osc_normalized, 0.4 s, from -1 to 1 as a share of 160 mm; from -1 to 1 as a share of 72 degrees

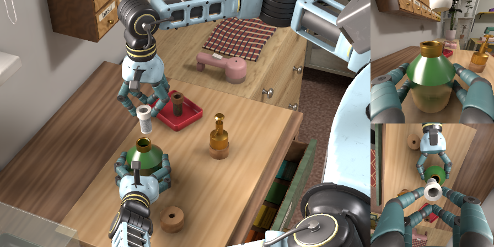R 545 -115 229, -1 1 -100, 95 30 -1, 24, tips 18 -19 129, 19 21 131, -19 5 125, -19 -5 125. L 546 -93 72, 34 -93 -16, -94 -34 0, 76, tips 19 44 131, 19 -48 131, -19 -47 131, -19 45 131. Camera 22 765 1073, 33 -67 -66, -91 -42 -2

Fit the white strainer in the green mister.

[0.015, 0.003, -0.104, 0.001, 0.001, 0.003, 0.84, 0.000, 0.000, 0.000, 0.000, -0.006, -0.006, 0.000, 0.000, 0.000, 0.000, 0.000, 0.000, 0.000, 0.000, 0.000, 0.000, 0.000, 0.000, -0.09, 0.000, 0.000, 0.000, 0.000, 0.000, 0.000, 0.000, 0.000, 0.000, 0.000, 0.000, 0.000]
